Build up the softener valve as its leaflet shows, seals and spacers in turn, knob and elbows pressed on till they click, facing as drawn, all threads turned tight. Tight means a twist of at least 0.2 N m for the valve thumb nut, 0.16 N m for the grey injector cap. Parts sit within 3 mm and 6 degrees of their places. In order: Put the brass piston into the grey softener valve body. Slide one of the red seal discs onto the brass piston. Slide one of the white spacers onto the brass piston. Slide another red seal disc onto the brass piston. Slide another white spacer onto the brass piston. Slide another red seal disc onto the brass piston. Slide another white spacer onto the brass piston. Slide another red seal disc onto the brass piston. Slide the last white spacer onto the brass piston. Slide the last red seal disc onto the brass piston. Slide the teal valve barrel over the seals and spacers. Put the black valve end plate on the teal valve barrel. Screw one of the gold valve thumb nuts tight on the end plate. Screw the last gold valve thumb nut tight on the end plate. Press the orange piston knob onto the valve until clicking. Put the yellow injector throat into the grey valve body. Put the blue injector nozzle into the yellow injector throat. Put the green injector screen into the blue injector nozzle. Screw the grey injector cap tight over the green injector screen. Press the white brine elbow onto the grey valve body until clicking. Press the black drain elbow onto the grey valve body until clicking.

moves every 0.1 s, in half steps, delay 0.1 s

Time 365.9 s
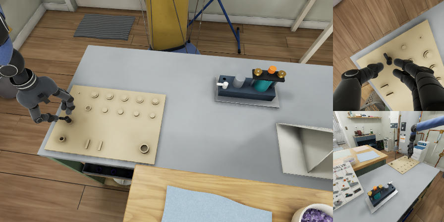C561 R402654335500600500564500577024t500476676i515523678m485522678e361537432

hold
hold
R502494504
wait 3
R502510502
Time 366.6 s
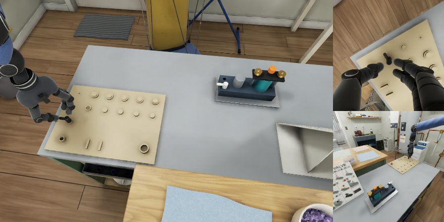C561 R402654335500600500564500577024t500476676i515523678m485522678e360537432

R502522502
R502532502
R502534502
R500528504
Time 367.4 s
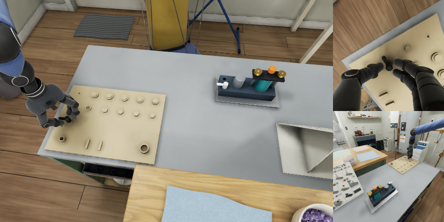C561 R402664335500600500564500577024t500476676i515523678m485522678e362541430

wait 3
Rt500504500i500496500m500496500
hold
Ri500495500m500496500
Rt500504500i500495500m500496500
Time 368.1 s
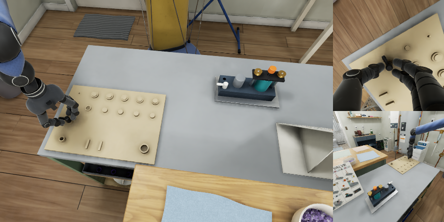C561 R402664335500600500564500577017t500480676i515519678m485519678e362541430

Ri500495500m500496500
Rt500504500i500495500m500496500
Rt500504500i500495500m500496500
Rt500499500i500495500m500496500
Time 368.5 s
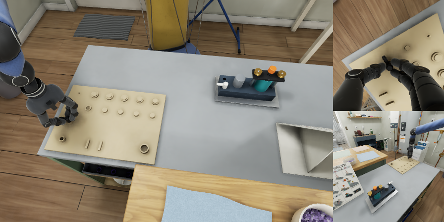C561 R402664335500600500564500577009t500483676i515514678m485515678e362541430

Rt500499500i500499500m500500501
Rt500508497i500494497m500494498
Rt500519492i500488494m500489494
Rt500525488i500483492m500483492
R502492502t500522489m500483492
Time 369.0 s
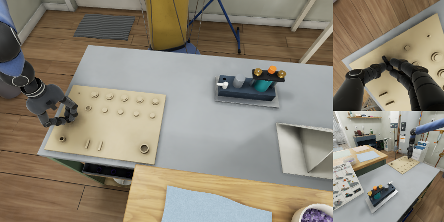C561 R402664335500600500564500577004t500486675i515511677m485514678e362541430

R502486502t500518492i500487495m500483493
R500480504t500516492i500488495m500484493
R500472504
R506464504e504488498
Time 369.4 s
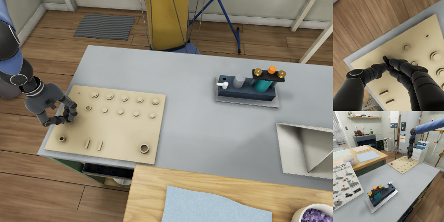C561 R402662335500600500564500577003t500486675i515511677m485514677e361540431

R516456507e506480498
R536454511
R559458518
R577466524
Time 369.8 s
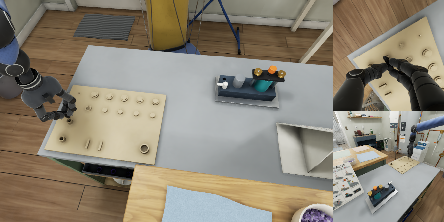C561 R407653336500600499564500577003t500486675i515511677m485514677e361536431

R593478527t500518492i500487495m500483493
R601484531e531490475
R603486531
R603484531t500520491i500485494m500482492
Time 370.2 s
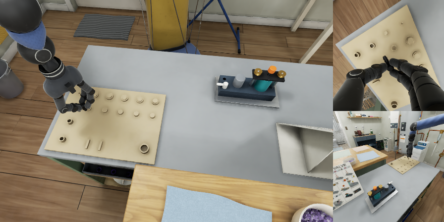C561 R427649342500600499564501577003t500486675i515511677m485514677e367533427

R603484531t500520490
R601486531e543494469
R603486531e551474468
R603486531e553466470
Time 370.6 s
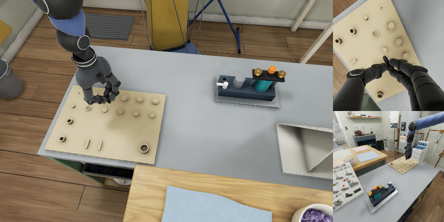C561 R450647349500600499564501577003t500486675i515511677m485514677e376530421

R603484531e553478470
R601484531e555490468
R601486531e557494468
R601486531e561496468
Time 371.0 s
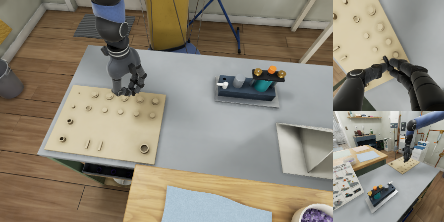C561 R472644356500600499564501577003t500486675i515511677m485514677e389525414

R603486531e561496470
R603484531e565498470
R603486531e571480474
R603486531e579464477
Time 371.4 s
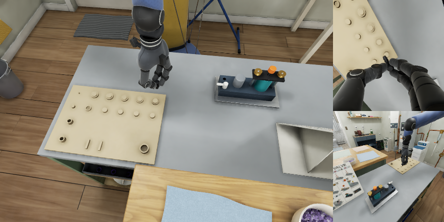C561 R494642362500600500564500576003t500486675i515511677m485514677e404522408

R603484531e579476477
R603484531e577492477
R601486529e577496479
R601486531e577498481
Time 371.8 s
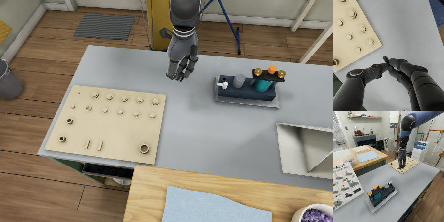C561 R517639369500600500564500577003t500486675i515511677m485514677e423517404

R601486531e579500483
R603486531e582502485
R601488531e584506487
R595494529m500481491e580504491
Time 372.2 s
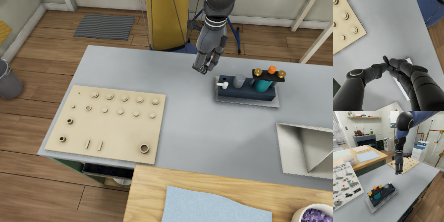C561 R539636375500600500564500577003t500486675i515511677m485514677e442516401

R585508525
R569522520
R546538514
R524546509
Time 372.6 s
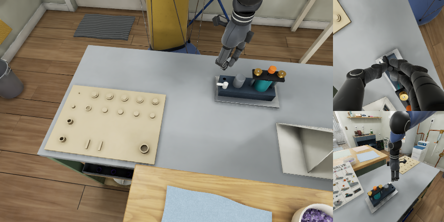C561 R556640380500600500564500577003t500486675i515511677m485513677e456520399

R510546506
R504534504
R502522504
R500510502
